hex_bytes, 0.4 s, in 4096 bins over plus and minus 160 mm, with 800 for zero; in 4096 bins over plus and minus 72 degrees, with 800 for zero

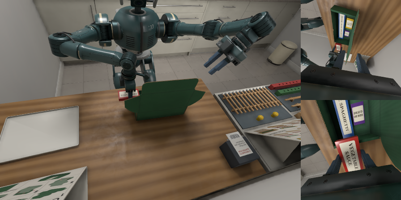R -52 592 516, 1 100 -1, 22 -1 -98, 57. L 282 357 482, -53 84 -10, 22 2 -98, 35. Base. Camera 712, 8 77 63, 99 -10 0

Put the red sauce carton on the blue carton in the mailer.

CB380380B80F8048128E0800800800800800800AF7800800800
